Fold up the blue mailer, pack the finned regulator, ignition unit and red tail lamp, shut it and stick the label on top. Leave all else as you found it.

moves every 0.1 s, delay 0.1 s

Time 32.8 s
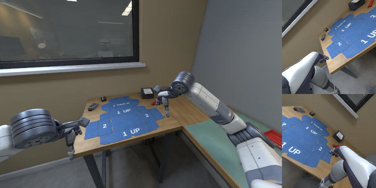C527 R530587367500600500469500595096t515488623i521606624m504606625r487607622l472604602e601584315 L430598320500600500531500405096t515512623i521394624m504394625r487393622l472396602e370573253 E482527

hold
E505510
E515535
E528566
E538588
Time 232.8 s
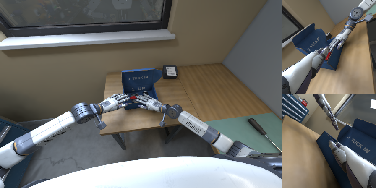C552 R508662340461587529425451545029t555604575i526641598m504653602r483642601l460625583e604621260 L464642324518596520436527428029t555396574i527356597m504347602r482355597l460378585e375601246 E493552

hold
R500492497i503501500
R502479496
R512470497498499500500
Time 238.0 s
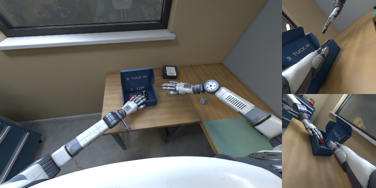C552 R555638349472595513414469540030t555604575i527644597m504653602r483642601l460625583e627592264 L493662337532586539442551437029t555396574i527358598m504347602r482355597l460378585e403626247 E493552

hold
hold
hold
hold
R500501502
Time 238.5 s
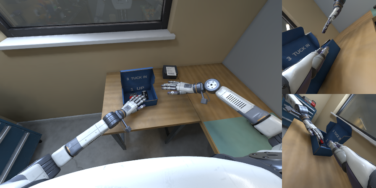C552 R555638350472595513413469539030t555604575i527644597m504653602r483642601l460625583e627592265 L493662337532586539442551437028t555396574i527358598m504347602r482355597l460378585e403626247 E493552

R500502502
Li502505506
hold
Li502505506
Li502505506
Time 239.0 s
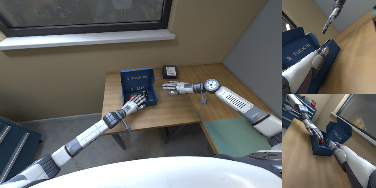C552 R555639350472595513413469539030t555604575i527644597m504653602r483642601l460625583e627593265 L493662337532586539442551437029t555396574i527356596m504347602r482355597l460378585e403626247 E493552

R501502506
R502507526500498502500
R500512544501496503500 Li501506507
R489513544501496503500
R478510529
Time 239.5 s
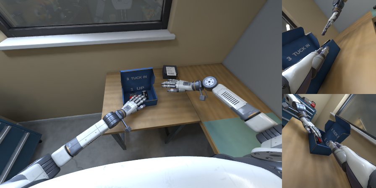C552 R556641359469594513413467536030t555604575i527644597m504653602r483642601l460625583e621598272 L493662337532586539441551437030t555396574i527355595m504347602r482355597l460378585e403626248 E493552

R470505504500501500500
R468502486500504500500
R465501480500509500500 Li502507508
R464501484500514500500
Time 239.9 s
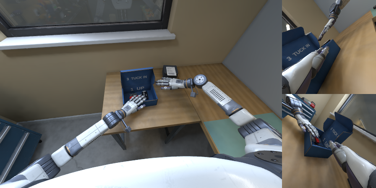C552 R545643363468594513413466536030t555604575i527644597m504653602r483642601l460625583e615603276 L493662337532586539441551437030t555396574i526355595m504347602r482355597l460378585e403626247 E493552

R462501490500517500500
R461500494500519500500 Li502508508
R463498498501519500500m501500500
R466497502501519500500 Li502508509
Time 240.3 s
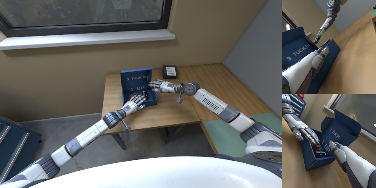C552 R531644358472594519423466555030t555604575i527644597m503653602r483642601l460625583e615605274 L493662337532586539441551437029t555396574i526356596m504347602r482355597l460378585e402626248 E493552

R472498508500519500500m502501499 Li502508508
R478498514500517500500 Li503508508
R483499519500515500500m501502498
R488500520500512500500
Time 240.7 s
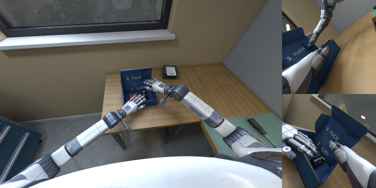C552 R519642360477594526439466572029t555604575i527644597m505652603r483642601l460625583e603617273 L493662337532586539442551437028t555396574i526358598m504347602r482355597l460378585e403626248 E493552

R493501514m499502497
R501501503500501499500m498502497
R512500482499495498500m497503496
R522499464498489498500
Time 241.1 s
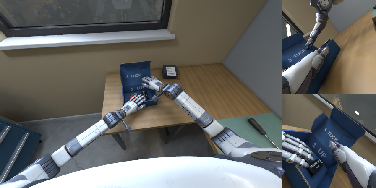C552 R516642364480594528447465577029t555604575i527644597m507652604r483642601l460625583e596621274 L493662337532586539442551437028t555396574i527358598m504347602r482355597l460378585e403626248 E493552

R528499453498486498500m497502498
R531499454498485498500 Li502505506
R535499472498482499500r500499500 Li502505505
R541499492498480499500m501499502r500503496 Li502505506
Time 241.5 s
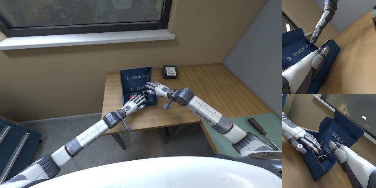C552 R525641348478595524435468568031t555604575i527644597m503655600r483642601l460625583e613611266 L493662337532586539442551437029t555396574i527357597m504347602r482355597l460378585e403626247 E493552

R546498509498481499500e531453506
R546498514499483500500m501498502e514476502
R546496519499482500500m500501499e503493503
R546495524500482500500m500500499e496500510
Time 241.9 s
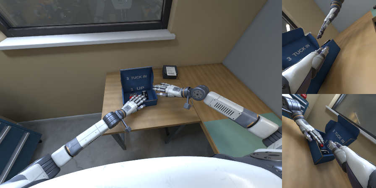C552 R541640347474595516419470550030t555604575i527644597m504654602r483642602l460625583e626594266 L493662337532586539442551437030t555396574i527355596m504347602r482355597l460378585e403626247 E493552

R533495519500486501500m500499500
R515498510m500499501 Li502508508
hold
hold
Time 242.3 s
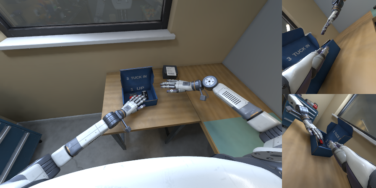C552 R554639354470595511411468534030t555604575i527644597m504653602r483642601l460625583e624595269 L493662337532586539442551437029t555396574i527356597m504347602r482355597l460378585e403626247 E493552

hold
R496496521498498498500
R492491541496497497500
R488487554496496497500
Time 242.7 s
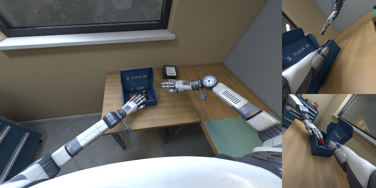C552 R554638356472595510411470533030t555604575i527644597m504654602r483642601l460625583e623596272 L492662337532586539441550437029t555396574i527358598m504347602r482355597l460378585e403626248 E493552

R488489554495496497500
R489489553496496497500
R488488551496496496500
R483490542496494497500
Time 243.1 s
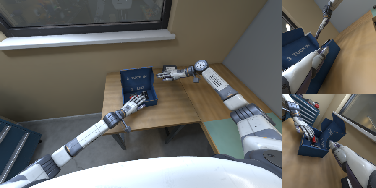C552 R550633376475597502408475530030t555604575i527644597m504654602r483642601l460625583e607596294 L493662337532586539441551437029t555396574i527358598m504347602r482355597l460378585e403626247 E493552

R477493532495492498500
R470497517495490499500r500499500
R467498505495489499500r499503496
R479498488492492499500
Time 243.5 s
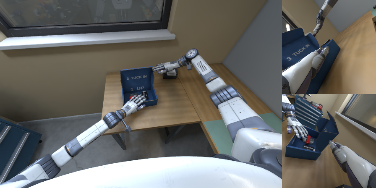C552 R541630389478597493405479521030t555604575i527644597m504654602r483641602l460625583e589589311 L493662337532586539441551437029t555396574i527358598m504347602r482355597l460378585e403626247 E493552

R496497475487497498500
R507498469483500497500i500501499e515502493 Li502505506
R507500468481500497500r500503496e513501494
R506501469481500496500 Li502505506
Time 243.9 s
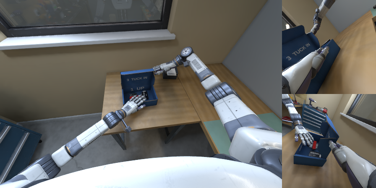C552 R536629380481595477403485517030t555604575i526644596m504654602r482642601l460625583e587589312 L493662337532586539441550437029t555396574i527357597m504347602r482355597l460378585e403626247 E493552

R505502470480500496500i502499501
R505502476480500496500
R504502483480499497500i503499501
R502501489480498496500i503498502
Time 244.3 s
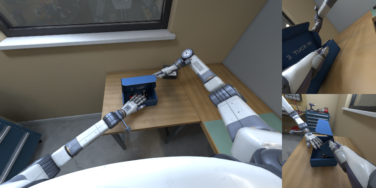C552 R539628368485587452402495521032t555604575i525647593m504654602r483642601l460625583e590589311 L493662337532586540441551437030t555396574i527356596m504347602r482355597l460378585e403626247 E493552

R501500492480498495500i503496504
R501499494481497493500i502495506
R499497496483497493500i502495505
R487496493488499492500i501496504r500502496 Li501507508
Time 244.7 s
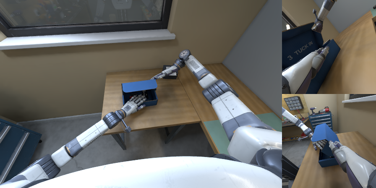C552 R540627363491571430402506519031t555604575i528645595m504655601r482643600l460625583e581586315 L493662337532586540441551437030t555396574i527356596m504347602r482355597l460378585e403626247 E493552

R474496489494503491500i500498502m501498502
R465500488501506490500i499500500r501498501
R463504492505508492500i498502499m501498502r501501497e513511490 Li502508508
R461509495508510493500r501502496e510511491
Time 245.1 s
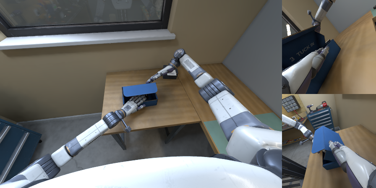C552 R532625359495565424405519523029t555604575i528641599m504654601r482644599l460625583e580588315 L493661337532586540442551437030t555396574i526355596m504347602r482355597l460378585e403626247 E493552

R463513498509510494500i499501499r500502495
R468518502510509497500
R476523506510508500500r500500498
R485528511510507503500r500500501 Li503506506
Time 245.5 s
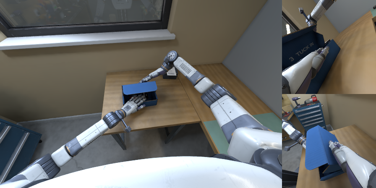C552 R518629359490574434410522538030t555604575i527644596m505654601r483645597l460625583e583592312 L493662337532586539441551437029t555396574i526358598m504347602r482355597l460378585e403626248 E493552

R491531514511506506500m499498502
R495532515511505507500m499499501
R495532515511505507500m500501499 Li503506507
R495530513509504506500t499500501
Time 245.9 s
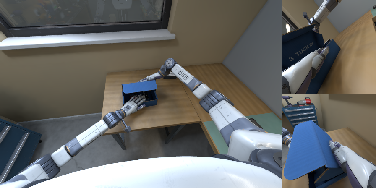C552 R513641364480581446413510548029t556604574i527643597m504652603r483645597l460625583e582598309 L493662337532586539441550437028t555396574i527358598m504347602r482355597l460378585e403626247 E493552

R497529510508503504500m500501499 L499508499i502505506
R499525507505502502500 L499504498498500501500
R500521503 L499497496498498502500
R500514501 L497488492498497502500
